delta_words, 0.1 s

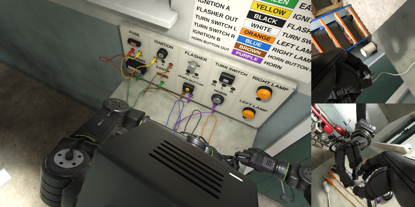R 305 737 224, -43 81 39, -76 -56 32, 22, tips 13 22 104, 20 56 105, 5 57 105, -8 34 56, -18 33 50. L 287 758 227, 81 40 42, -32 -30 90, 7, tips 13 -29 105, 21 -48 106, 5 -49 105, -8 -36 47, -18 -35 43. Base. Camera 868, -1 84 54, 100 1 0

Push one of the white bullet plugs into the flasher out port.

R left 3 down 6 away 3 tipaway 0 open 1t500500500m500500500r500500499l500500500 L right 0 close 7t503486496i498509497m500506498r500501500l501501500 B500500500
